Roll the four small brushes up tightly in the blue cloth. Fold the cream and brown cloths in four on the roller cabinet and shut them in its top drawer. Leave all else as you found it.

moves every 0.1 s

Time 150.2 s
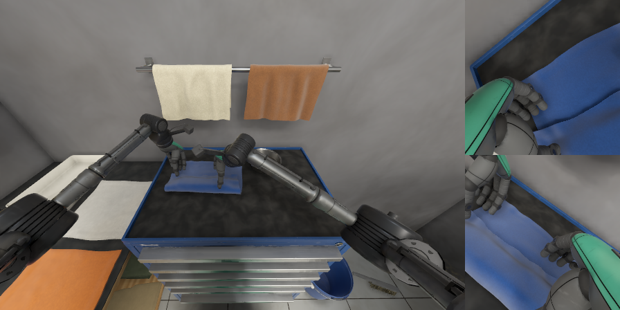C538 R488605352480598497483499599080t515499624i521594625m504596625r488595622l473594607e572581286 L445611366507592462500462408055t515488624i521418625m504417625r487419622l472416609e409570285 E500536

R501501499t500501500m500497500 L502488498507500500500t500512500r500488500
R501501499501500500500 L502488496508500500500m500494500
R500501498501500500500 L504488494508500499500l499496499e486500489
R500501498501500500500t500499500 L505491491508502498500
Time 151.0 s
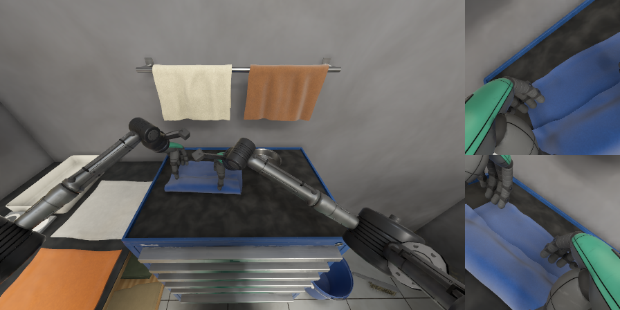C538 R488606352480598500483497599078t515500624i521593625m504594625r488594622l473594607e573582285 L449605361511598484494484401078t515500624i521407625m504407625r487407622l472406607e398573275 E500536

L510501485508505495500
R500501498501500500500 L510502485508505495500
L510502485509505495500
R500501498501500500500 L509502485509505495500
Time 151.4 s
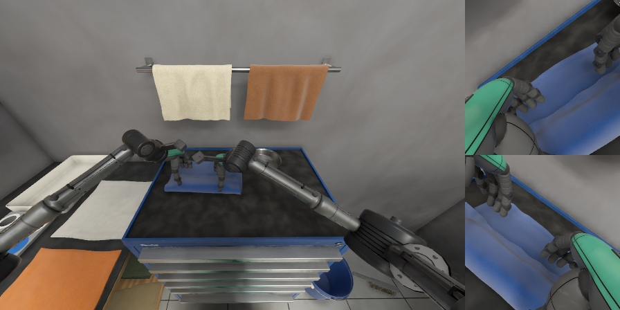C538 R488607351480598501483496598078t515500624i521593625m504594625r488594622l473594607e573583285 L454606355516599495486497401078t515500624i521407625m504407625r487407622l472406607e393575267 E500536

R500501499 L509502486508504495500
L506501491
L503500496502501498500
hold
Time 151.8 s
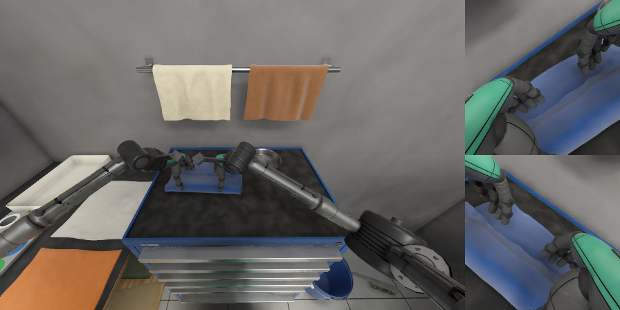C538 R488607351480598502483495598078t515500624i521593625m504594625r488594622l473594607e574583285 L456606352521598502483505402078t515500624i521407625m504407625r487407622l472406607e390576262 E500536

hold
R500500500
L500500500
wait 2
R500503500t500503500i500498500r500497500l500498501 L500504499t500498500i500501500r500503500l500503501
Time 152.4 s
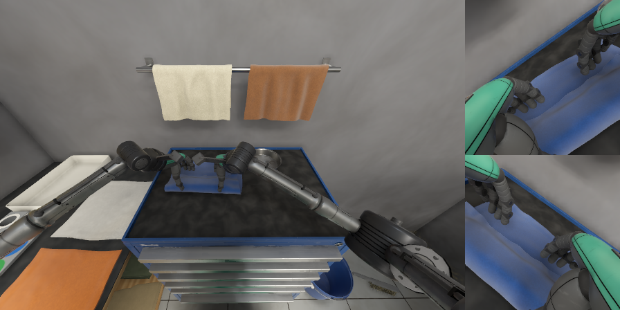C538 R488607351480598502483495598078t515500624i521593625m504594625r488594622l473594607e574583284 L456606352521598502482505402078t515500624i521407625m504407625r487407622l472406607e390576261 E500536

R500507500501499500500t500508501i500496501m500498500 L500508498500500501500t500493500i500504500m500502500
R501510500t500503500i500499500m500499500 L500510498t500498500i500502500m500503500r500501500
R501510499t499500500i500499500m500498500 L501509498t500495500i500503500r500501500
R500508499t500497500 L501509499t500488500i500507500m500505500
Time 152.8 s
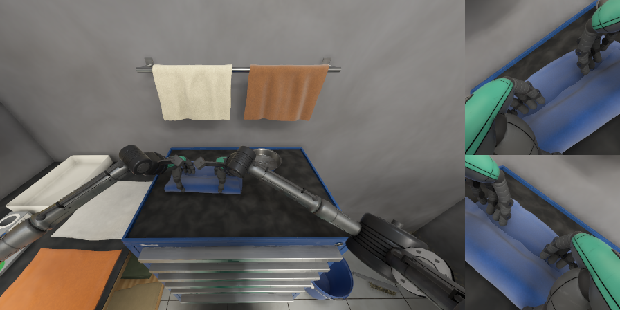C538 R488611351480598502482494598072t515504624i521591626m504592625r488591622l472593608e574584283 L456610351520598502482505402072t515496624i521410625m504409625r487409622l473411609e390577260 E500536

R500507500 L500508499t500499500i500501500m500502500
R500506500m500499500 L500506500t500503500
R500505500 L499506500
R500505500 L500506499
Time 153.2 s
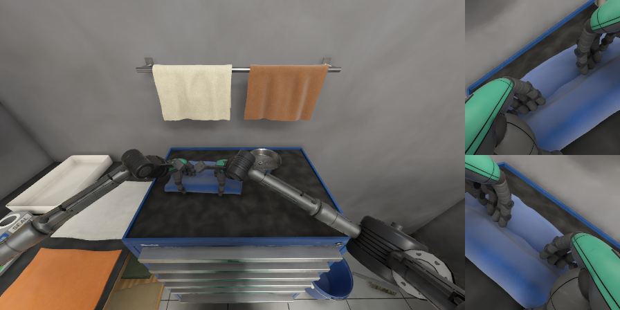C538 R488613351480598502482494598073t515502625i521591625m504591625r488591622l472593608e574585283 L457613351520598502482505402068t515495625i521411625m504411625r487410622l473411609e390578260 E500536

R500505500 L500506499
R500504499t500502500i500498500m500499500r500496500l500496501
Rt500507500i500496500m500498500r500494500l500495501
Rt500500499i500501500m500500501r500501500l500502499
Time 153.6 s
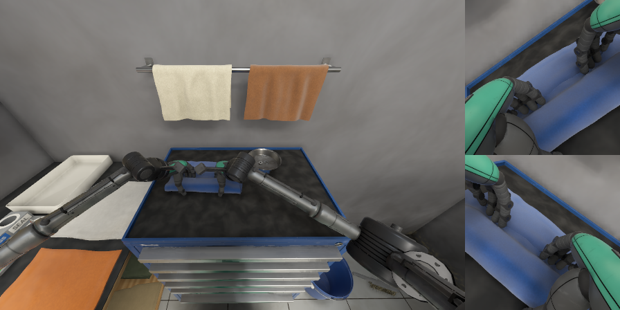C538 R488615351480598502482494598070t515504625i521589625m504590625r488588622l473589609e574586282 L457614351520598502482505402069t515495624i521411625m504411625r487410622l473411609e390578259 E500536

Rt500498500i500502500m500501500l500502500 Lm500499501
Rr499505499
Rl501500500
Rl500502499 Lr500501499
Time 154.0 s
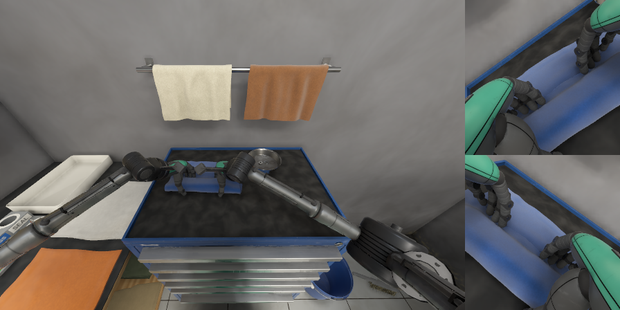C538 R488615351480598502482494598073t515502625i521591625m504591625r487592621l473591609e574586282 L457614351520598502482505402070t515495624i521411625m504411626r487410622l473411609e390578259 E500536

hold
Rt500505500i500495500m500494500r500493501l500493501 Lt500495500i500506500m500505500r500505500l500503500
R500500499t500510500i500489500m500489500r500488501l500486501 L500500499t500489500i500512500m500511500r500510500l500509500
R500500498t500511500i500488500m500488500r500487500l500484501 L500500498t500489500i500512500m500512500r500513500l499509500
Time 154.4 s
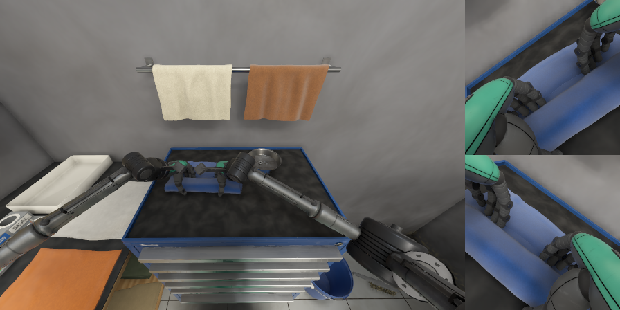C538 R488615351480598502482494598064t515507625i521586625m504586625r487587622l473585609e574586282 L457614351520598502482505402061t515491625i521416625m504415626r487414621l473416611e390578259 E500536

R500500497499500500500t500510500i500488500m500488500r500488500l500488500 L500500497t500489500i500512500m500512500r500512500
R500500497t500510500i500488500m500488500r500488500l500495500 Lt500490500i500512500m500513500r500512500l499506499
R500500497t500509500i500489500m500488500r500489500l500495500 L499500498t500490500i500505500m500506500r500506500l500509499
R501501497t500501500i500497500m500495500r500494500l500496500 L499501497t500490500i500506500m500506500r500505500l500503500
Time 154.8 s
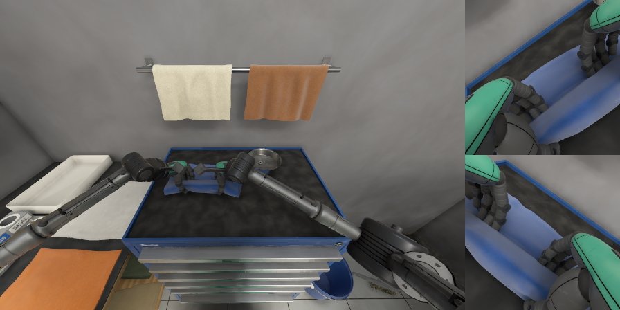C538 R488614350480598502482494598044t515515625i521575626m504573626r487572622l473574609e574586282 L457614350520598502482506402039t515482625i521427626m504428626r487429621l472426609e390578259 E500536

R501501497t500497499i500500499m500494499r500496500 Lt500497499i500504499m500503499r500507500l500505500
R501501497t500504499i500495499m500498499r500494500l500495500 L500501498t500493498i500508498m500506498r500508500l500507500
Rt500511499i500491499m500497499 L500501498t500488497i500511498m500507498r500507500
R501501498t500515498i500490499m500497499 L500501497r500505500l501505500
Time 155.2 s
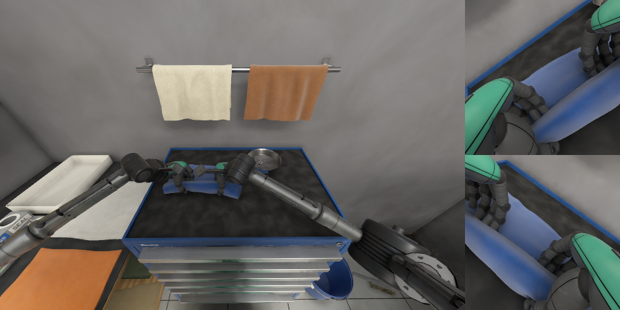C538 R488614349480598502482494598039t516517624i521572626m504570625r487566622l472568609e575586281 L457614349520598502482506402031t515478624i521431625m504432625r487435622l472434609e389578258 E500536

R501501497 L499501497
R500501497t500510498i499490498m500496499r500497499l500498500 L499502497t501492499i499506499m500503500r500503500l500502500
R500501497499501500500 L499502497i499506499
R500501497m500496499l500498500 L499502497i499507499m500503500l500502500
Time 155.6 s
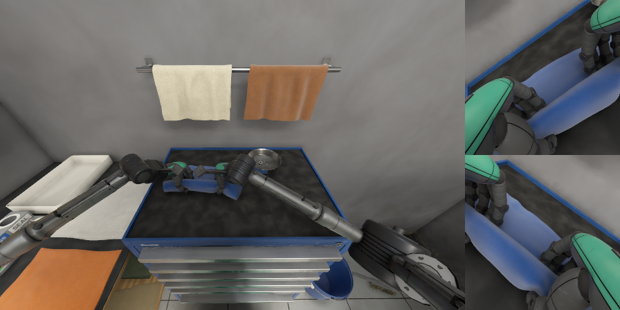C538 R488614348480598502483495598031t517523623i521571626m504569625r487565622l472565609e575587281 L457614348520598502482506402024t515473623i521434625m504435625r487437622l472437609e389577258 E500536

R501501497t499507499i500490498 Lt500493499m500504500r500504499l500502500
R501501497m500496500r500497500l500499500 L499502498t500495499i500506499
Rt499508499 L499502497t500497499i500505499r500504499l500502500
R501501498l500499500 Lt500497500r500504499
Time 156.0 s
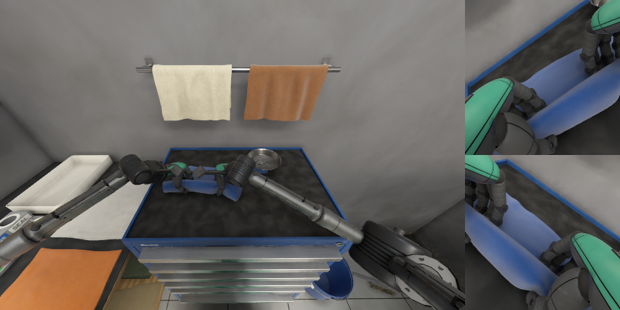C538 R488614347479598501483495598030t517523623i521570626m504568625r487564622l472564609e575587281 L457614347521598502482506402023t515474624i521435625m504436625r487438622l472439609e388577257 E500536

Rt499509499i499490498m500496499 Lt500498500i500503499
Rr501497499l500499500 Lt500498500m500501499
Lt500498500i500502500m500501500r500503500l500501500
Ri500490498m500495499r500496499l500499500 Lt500499500
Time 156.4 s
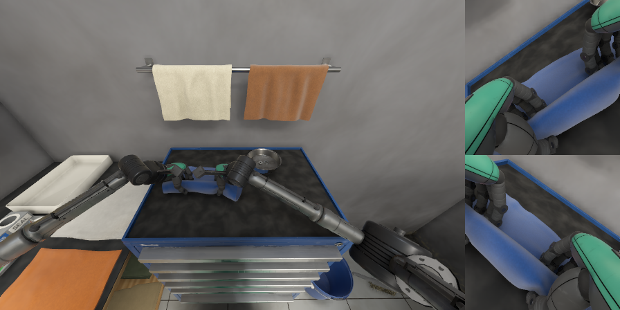C538 R488614347479598501483495598030t517524624i521569626m504568625r488564622l472563609e575587281 L457614347521598502482506402024t516475624i521435625m504437625r487440622l472440609e388577257 E500536

hold
Ri500490498
Rt499510499l500499500
hold
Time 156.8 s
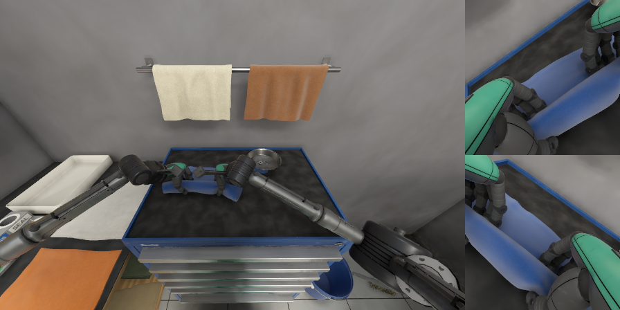C538 R488614347479598501483495598029t517523624i521569626m505567626r487563622l472562609e575587281 L457614347520598502482506402025t516476624i521436626m504437625r487440622l472440609e388577257 E500536

Rm500495499
Rt499509498r501496500l500499500
Rt499507499
Rt499505499i499493499r500496499l500498500 L499501500499500500500r500502499
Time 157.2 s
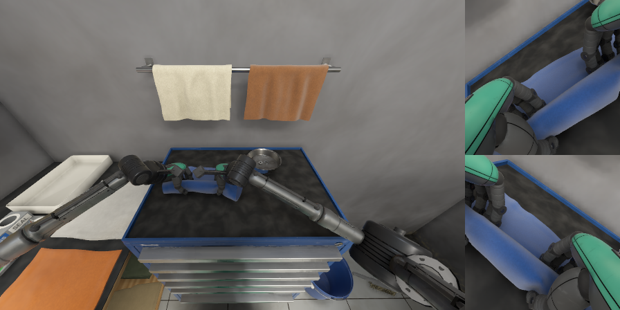C538 R488614347479598502483495598027t517524624i521567626m505566626r487562623l472561609e575587281 L457614347520598502482506402025t516476624i522435626m504437625r487441622l472440609e388577257 E500536

Rt499503499i499494499r500496499 Lt499498500
hold
Rt499503499i500495499 Ll500501500
Rt499503500i500496499m500498500
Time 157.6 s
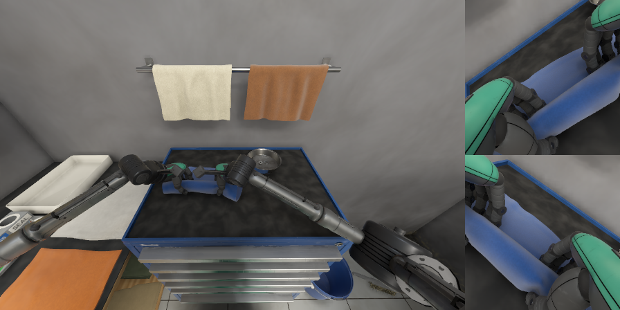C538 R488614347479598502483495598028t517522624i521566626m505565625r487561622l472560609e575587281 L457614347521598501482505402025t516476625i522435626m504437625r487441622l472441609e388577257 E500536

R501502500t498498500i500503500m499505500r500505500l500508502 L499501501t499503500i500496500m500494500r500494501l500494502
R501502501t498489501i500515501m499514501r500514501l499521502 Lt499512501i500485501m500483501r500486501l499481502
R500503503t498483500i500522500m500520500r500526500l498525500 L499501502t499518500i499479500m500478501r500475500l500474500
R500502504t499484500i500520499m500517500r501523499l500522498 L500501503i499481499m500482500r501478499
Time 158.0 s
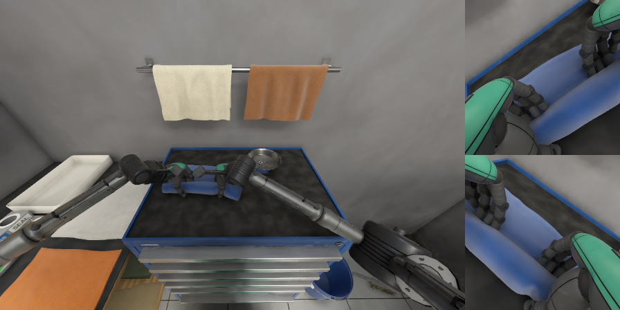C538 R488614347480598501483495598056t515510625i521583627m504580626r487579623l470582611e575587281 L456614347520598501482505402055t515489625i521419626m504420626r487423623l471419611e388577257 E500536

R500501504i500511498m500518498r501519498l502513497 L500501504m500483499r501483498l502489498
Rt500497500m500513498r501514497 Lm499488498r501485498
R500500503m500510499r500510498 L500501503m499491499r500488498l501497499
R499500503 L501500503
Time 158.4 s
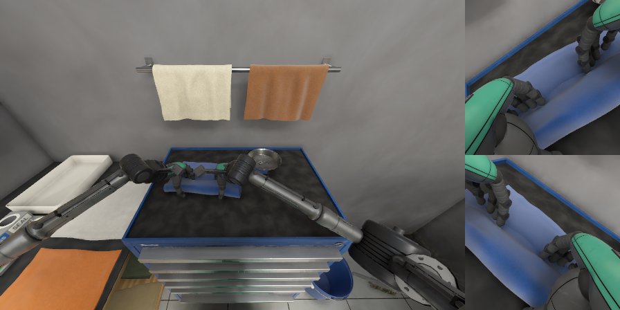C538 R488615348480598501483495598073t515504625i521590625m504595624r488596620l473591608e575587281 L456614348520598501482505402070t514494625i521412625m504407624r488405620l473412609e389577258 E500536

R499500503i500499501m500502501r499497501 L501500503r499500500
R500500503i500497501m500502501r499495502l500499501 L500500502m501500500r499506501
Rt501505500i500495501m500498501r500489501l500496501 L500501502m500504501r500507502
R500500503t501510500i500493500m500496500 L500500502m500505501r500505501
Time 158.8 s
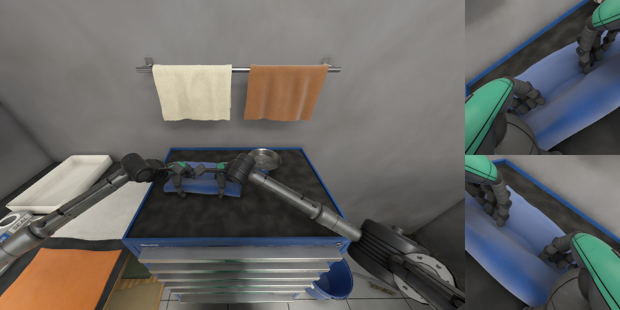C538 R488615349480598501483495598069t515506625i521587626m504595625r488589621l473589609e574586281 L456615349520598501482505402070t514494625i521412625m504408625r488410621l473411609e389578258 E500536

R500500503t501512500i500494500m500495500r500494500 L500500502m500505501
Ri500495500m500495500r500496500l500498500e502497502 L500500502
R500500502i500496499m500495500r500495500l500496500 L500500502m500503500
R500500502t500501499r500495500l500496500 L500500502499499500500
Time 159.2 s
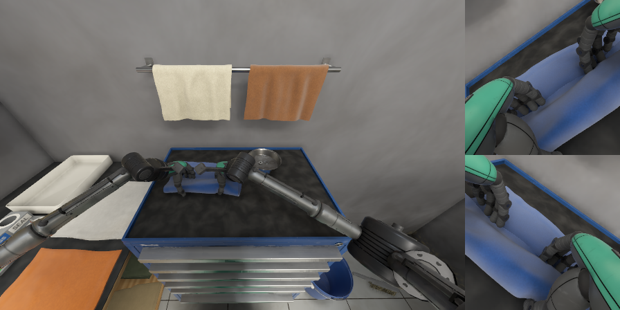C538 R488615350480598501483495598057t516514625i521583625m504589625r488583621l473584609e575585282 L456614350520598501482505402068t514494625i521412625m504412625r488411621l473411609e390578259 E500536

R500500503m500497500r500495500l500496500 L500500503
Ri500497500m500498500l500497500
Rt499501500r500497500
Rm500499500l500498500 L500500500m500499500
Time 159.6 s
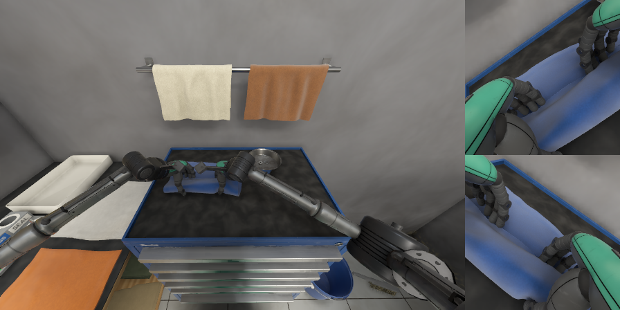C538 R488615351480598501483495598056t515513624i521582625m504586625r488579621l473581609e574585283 L456615351521598500483504402067t514494625i521412625m504413625r488411621l473411609e390578260 E500536

Rt499501500r500498500
R500501500t500501500
hold
Lm500499500
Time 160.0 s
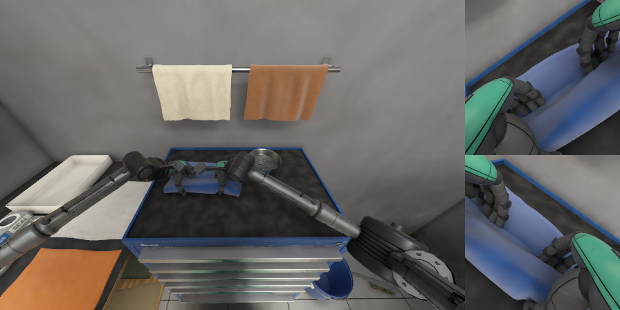C538 R488615351480598501483495598056t515512624i521581625m504586625r488579621l473580609e574585283 L456615351520598500483504402068t514494625i521412625m504412625r488411621l473411609e390578260 E500536

R500500500
L500500500501500500500
R500500500501499500500t500501500 L500499500502500500500
R500500499502499501500 L500498499503500500500
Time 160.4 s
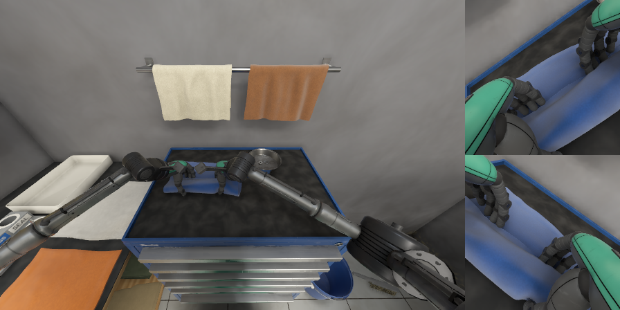C538 R488615351480598502482494598056t515512624i521581625m504586625r488578621l473580609e574585282 L456614351520598502483506402068t514495625i521412625m504412625r488411621l473411609e390578259 E500536

R500500498502500501500 L500497499503501500500
R500499498502500500500 L501498499503501500500
R500499499502500500500 L501498499503500500500
R500499499502500500500 L501498499503500500500
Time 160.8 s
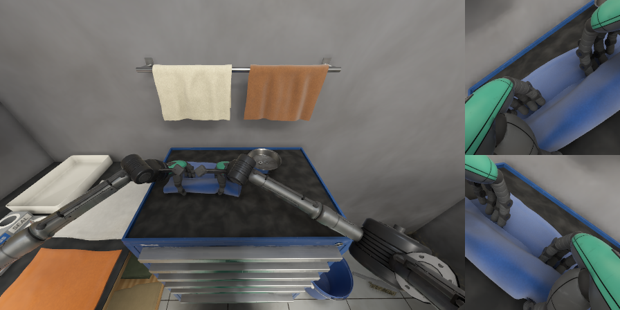C538 R488615351479598505483491598056t515512624i521581625m504586625r488578621l473580609e575586282 L457614351520598506482510402068t514495625i521412625m504412625r488411621l473411609e389578258 E500536

R500499499502500500500 L500498498503500500500
R499499499502500500500 L500500497
R499499499502500500500 L500501496
hold
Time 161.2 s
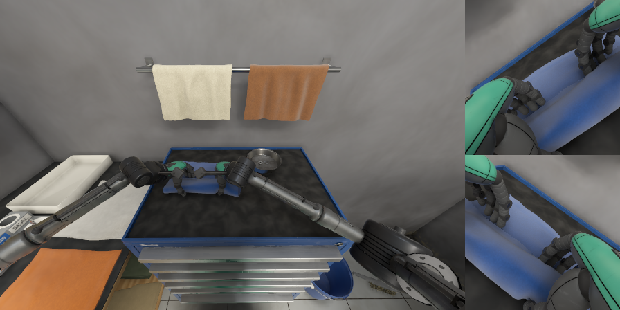C538 R488614350479598508483489598056t515512624i521581625m504586625r488578621l473580609e576586281 L457614350520598508482512402068t514494625i521412625m504412625r488411621l473411609e388578256 E500536

hold
hold
R500500499t500505500i500496500m500499500 L500500499t501495500i500506500m500506500r500506500l500506500
R500499498t500509500i500494500m500498500 L500500498t501490500i500512500m500511500r500511500l500511500
R500499497m500497500 Lt500489500i500512500m500512500r500512500l499505500
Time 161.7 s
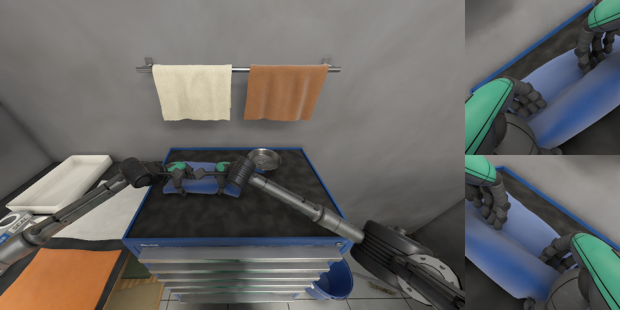C538 R488614350479598508483488598052t515515624i521580625m504584625r488578621l473580609e576586281 L457614349520598508482512402054t515488625i521420625m504419625r488419621l473420609e388578256 E500536

R500500497t500508499i500494499r500498500l500499500 L500499498t500491500i500505500m500505500r500505500l499504500
R501500497501500500500t500507499i500494499m500496500r500496500l500497500 Lt500497500i500503500m500504500r500504500
R501500497i500494500m500496500l500496500 L500500499t500497500m500502500
Rt500504500r500497500 L500500499r500506500l500505500
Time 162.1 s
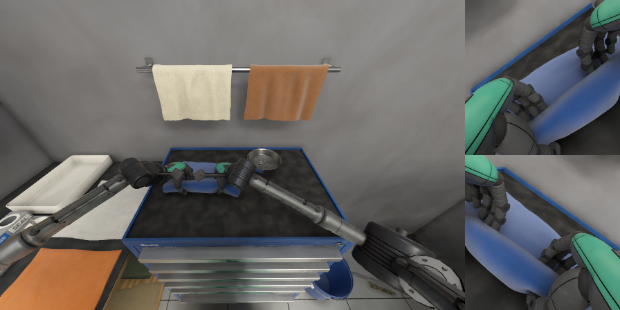C538 R488614349479597509483487598040t516522624i522576625m504580625r488575621l473576609e576587280 L457614349520598508482512402045t515483625i521424625m504424625r488424622l472422609e388578256 E500536

R500501498t500504500i499494500m500497500r500497500l500497500 L500500498t500493499i500505500m500503500r500506500l501506500
R500501497t500505500r500497500l500497500 L500500498t501491498m500504499
Rt500503500i499494499m500498500r500497500l500497500 Li500505499r500504500l500504500
R501500498m500498500r500497500l500497500 L500500499t500496500i500504500m500503500r500504500l500504500
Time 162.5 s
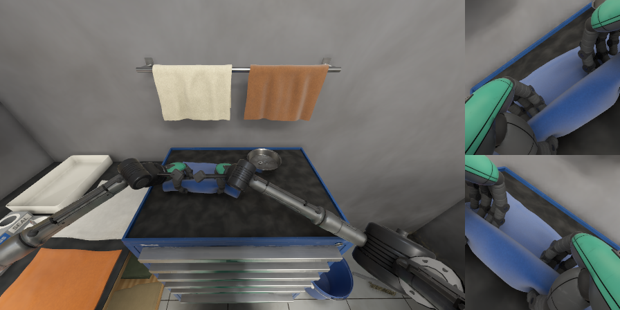C538 R488614348479597509483487598035t516525624i521573625m504578625r488571621l472573609e577587280 L457614348520598508482512402034t516476623i521428625m504427625r488430622l472428609e388578255 E500536

Rt499499500i500496500 Lt500500501i500502500
Rr500498500l500498500 Lt499501501
Li500501500m500502500r500503500l500502500
Rt500499500r499498500 Li500502500m500502500r500503500l500503500
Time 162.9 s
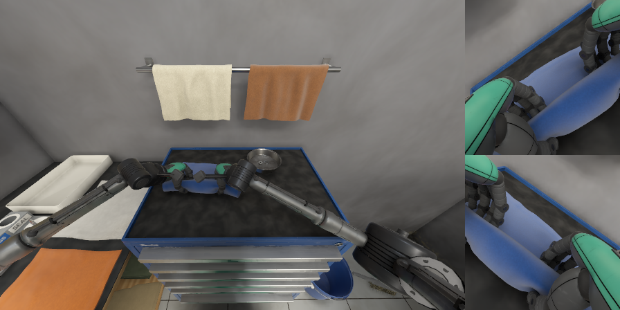C538 R488614348479597509483487598034t515524624i521571626m504576625r488569621l472571609e577587280 L457614348520598508482512402033t515477624i521429625m504429625r488432622l472431609e388578255 E500536

Rl500499500 Lr500503500
Rt500499500 Lr500503500
Lm500501500l500501500
Rt500499500
R500500499t500498501i500499500r500501500l500501500 L500500499t500501500i500499500r500501499l500499500
R500500498t500495500i500504500m500502500r500507501l500506500 L500500498t500504500i500496500m500496500r500494500l500493501
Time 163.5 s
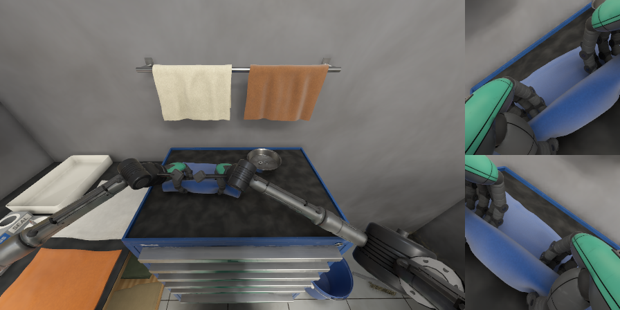C538 R488614348479597509483487598036t515522624i521571626m504576625r487568621l472570609e577587280 L457613348520598508482512402033t515478624i521430625m504430625r488434622l472434609e388577255 E500536

R500500497t500491500i500509500m500504500r500512500l501510500 L499500496t500507500i500491500m500491500r500488500l500487500
R500500496t500491500i500509500m500505500r501511500l501510500 L499500496500500499500t500507500i500491500m500490500r500487500l501487500
R500500496i500507500r500508500l500507500 L500500496r500491499l500490499
R499500496i500503500r500504500l500505500 L500500497t500503500
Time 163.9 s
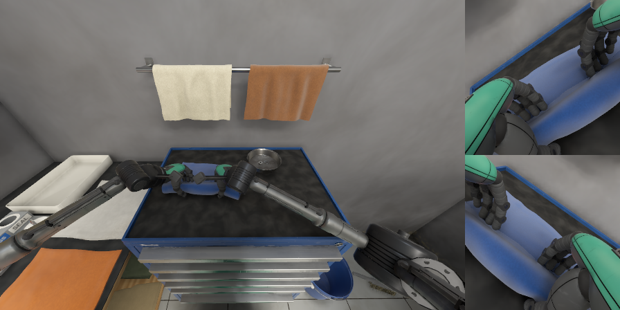C538 R488614347479597509483488598053t515513624i521580626m504581625r488580622l473581609e577587279 L456614346521597508482512402050t515485624i521421625m504420625r487421622l473419610e387577254 E500536

R499499497 L500500497
R499499497 L500500496r500499500
R500500496 L500500496
R500500496 L500500496500499500500
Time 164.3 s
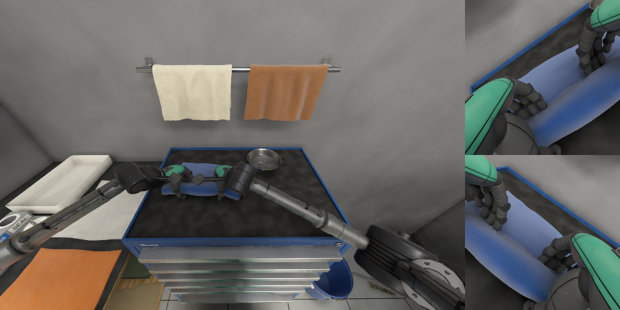C538 R488614345479597509483488598054t515512624i521582626m504582625r487582622l473584609e577588279 L456614345521597508482512402052t515487624i521420625m504419625r487419621l472417609e386577253 E500536

R500500497499500500500 L500500497
hold
hold
hold
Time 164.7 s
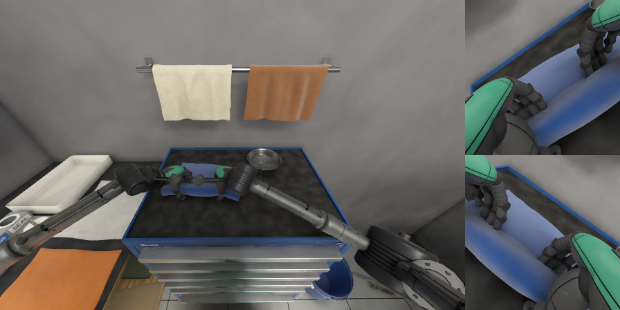C538 R488614345479598508483488598055t515512624i521582626m504582625r487582622l473584609e577588279 L456614344521597509483512402052t515487624i521420625m504419625r487419621l472417609e386577252 E500536

R500500499t500507500i500494500m500495500r500494500l500496500 L500499499t500494500i500506500m500506500r500506500l500506500
R500499498t500512500i500489500m500489500r500489500l500490500 L500499498t500489500i500511500m500511500r500511500l500511500
R500499497i500488500m500489500r500489500l500489500 L500499497t500495500i500502500m500501500r500506500l500506500
R500500497t500506499i500497499m500499500r500495500l500494500 Lt501489498i500505499m500502499r500505500l500505500
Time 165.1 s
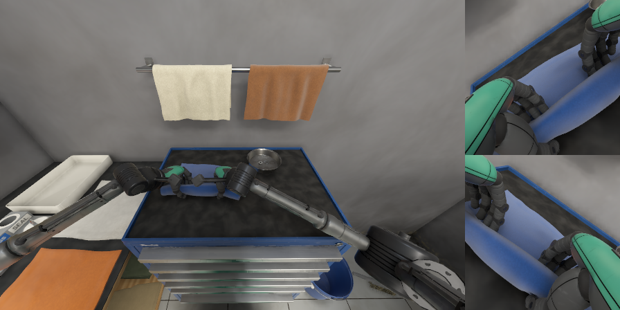C538 R488614344479597508483488598037t515521625i521574626m504573625r487573622l473575610e577588279 L456614344521597509483512402038t515480625i521427626m504427626r487427621l472426609e386576252 E500536

R501500497t501511498i500494499m500499500r500496500l500495500 L500500498t501485497i500507499m500504499r500504500l500504500
R501500497t501515497i500492498m500497499r500497500l500496500 L500500498
R501500497 L500500497500501501500i500507499
R500500497t500509498i499492498m500496499r500497500l500497500 L500500497t500492498i500507498m500504499r500504500l500503500
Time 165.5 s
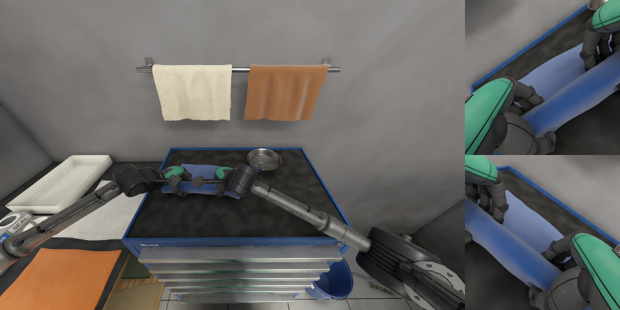C538 R488614343479597508483488598024t516532623i521571625m504570624r487568622l473570610e578588278 L456613343521597509483512402025t516469623i521430625m504429625r487431622l472429609e385576252 E500536

R500500497m500497500r500497500 L500500497t500494499i500507499l500503500
R500500497t500504499i500494499l500498500 Lt500495499m500503500r500503500
Rt500502500i500495500m500499500 Lt500496499i500506499r500502500l501502500
Rt500501500i500496500r500499500l500498500 L500500499t500497500i500505499r500502500l501502500
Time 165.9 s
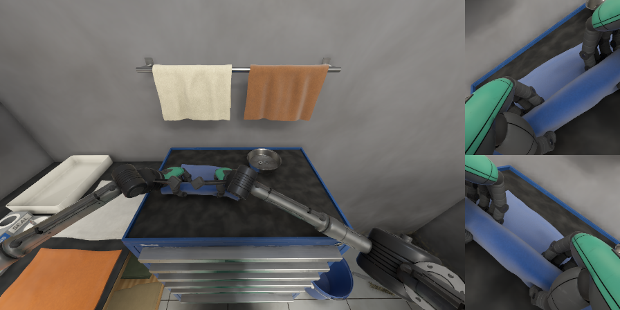C538 R488614342479597508483488598022t516532623i521570625m504569625r487566622l472568610e578588278 L456613342520598509482512402023t516469623i521431625m504432625r487434622l472432609e385576251 E500536

Rt499500500r500498500 Lt500499500i500504499r500502500
Rt499499500m500499500 Lt499500501i500503500r500502500
Rt499498501i500498500 Lt499501500r500502500l500501500
Rt500498501 Lt499501500i499502500
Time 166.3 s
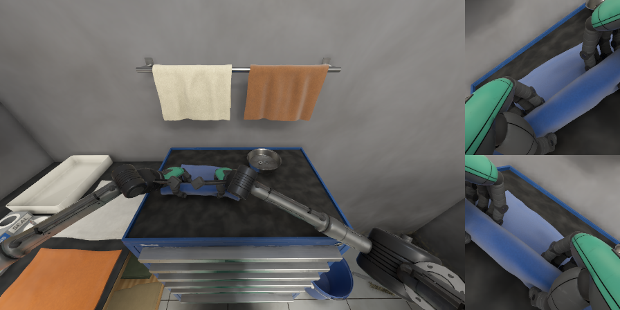C538 R488614342479597508483488598024t515530623i521569625m504569625r487564622l472566610e578588278 L456613342520598508482512402025t516472624i521432625m504432625r487435622l473434609e385576251 E500536

Rt500498501 Lr500502500l500502500
Rr500499500l500499500
Li500501500
R500500500501500500500 Lt500500501
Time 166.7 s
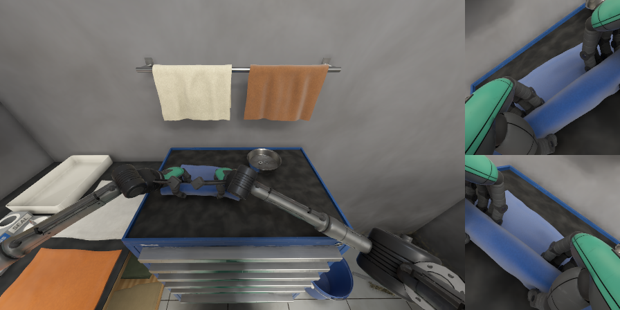C538 R488614342479598508483488598026t515527624i521569626m504568625r487564622l472566610e578588278 L456613342520598508482512402026t515473624i521432625m504433625r487436622l473436609e385576251 E500536

Rt500504499i500496499m500499500 Lt500496499i500503499m500501500
Rt500508498i500495499m500498500 Lt500492499i500505499m500502500
Ri500495499
Rr500499500l500499500
